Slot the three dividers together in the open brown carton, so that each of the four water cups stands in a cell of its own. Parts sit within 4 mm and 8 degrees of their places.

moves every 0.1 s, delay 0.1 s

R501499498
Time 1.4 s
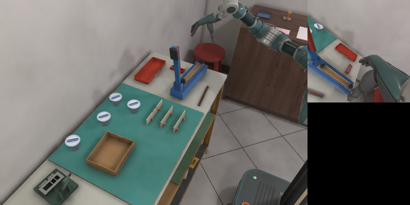C544 R570686569500600500413500549096t515488623i521606624m504606625r487607622l472604602e657685567

Rm500498500
R500499499i498500500m500481499r500489501l500498501
Ri496500500m500456485r500458494l502476507
Ri495500500m502445462r502437467l506446496
Rm502459456r503450448l507439468
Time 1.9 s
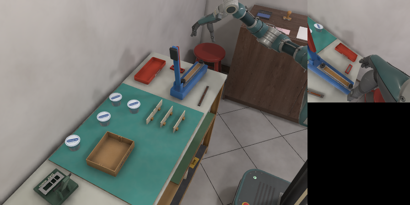C544 R569686569500600500413500549092t515488623i519605624m504583622r487590622l472597606e657685567

Ri498500500m502483469l505462455
Rl501489465
Rm500499494l500500486
Ri500499500m500500496r500500495l500501494
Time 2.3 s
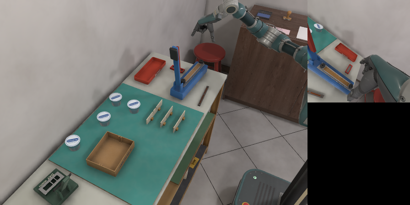C544 R569686569500600500413500549072t515488623i516605624m506544579r490540571l479538566e657685567

R503493499t500506501i500494501
R506483501t500511501i500489501
R510470504t500512501i500486501
R513460505t500513500i500486500
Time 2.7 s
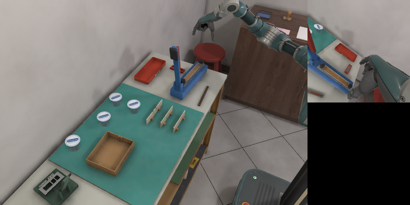C544 R570683570500600500413500549062t515494624i516598625m506544575r490540567l478539560e657684567

R515453505t500512500i500487500
R516451506t500513500i500487500
R516452506t500513500i500487500
R515455505t500511500i500488500e505466499
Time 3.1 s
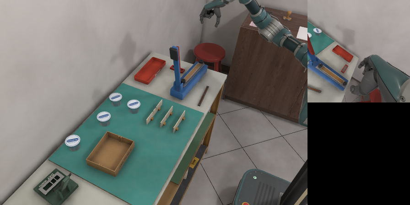C544 R576665573500600500413500549038t515509624i516581625m506544575r490540566l478539560e656673567

R512464504t500509500i500488500e506469499
R509475503t500509500i500490500e505479499
R504487501t500509500i499495500
R501494499t500502499i500496499l500500499
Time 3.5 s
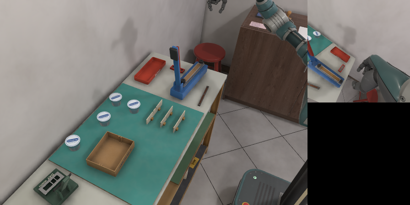C544 R581650575500600500413500549018t515522624i516566625m506544575r490540566l478539560e658661566

Rt501514496i502484495m500500497r500501498l500501498
Rt500503500i500499500m500500499r500501500l501500500
hold
Rt499498501i499504501m500500501
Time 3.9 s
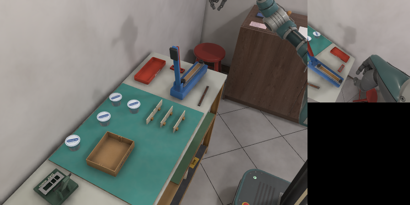C544 R582648575500600500413500549002t516533622i517555623m506544573r490540565l479539559e658660566

R501500498t501511497i502489496m500500498r500500498l500500498
R501499497t500500501i500502501m500500501r500499500l499500500
R501499497i499506502
Rt499494502r500500501l500500501
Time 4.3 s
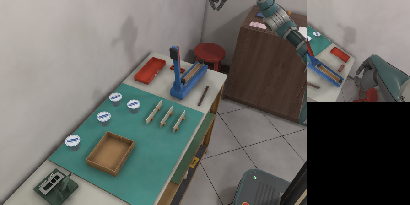C544 R582648575500600500413500549000t516536623i517555623m506544573r490540565l479539559e658660566

hold
hold
hold
B501504500
B504511500
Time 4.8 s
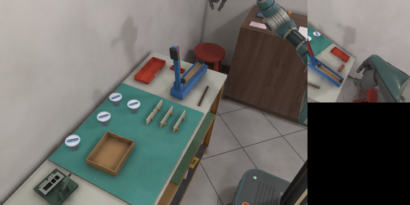C544 R582648575500600500413500549008t515530625i515563625m506544575r490540566l479539560e658660566

B507519500
B509527500
B511534501
B514540501
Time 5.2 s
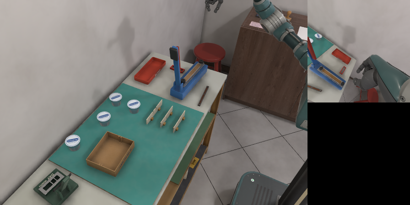C544 R575648569500600500413500549008t515530625i515563625m506544575r490540566l479539560e652660561

B516546501
B518551500
B519556500
B521560501
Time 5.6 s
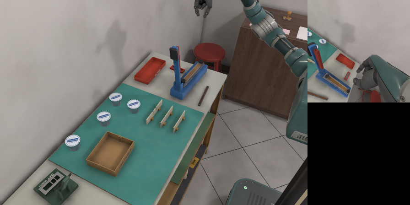C544 R559648555500600500413500549008t515530625i515563625m506544575r490540566l479539560e637660547

B522564501
B522567501
B523569500
B524570501
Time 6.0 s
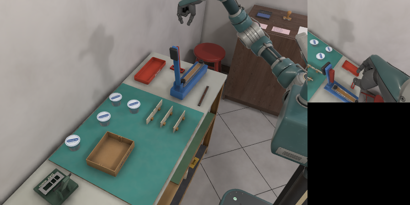C544 R537648535500600500413500549008t515530625i515563625m506544575r490540566l479539560e616660529

B524570501
B523569501
B523567500
B523565500
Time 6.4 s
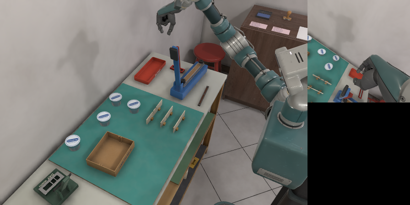C544 R514648513500600500412500548008t515530625i515563625m506544575r490540566l479539560e593660507

B522562501
B520559501
B518555501
B517549500
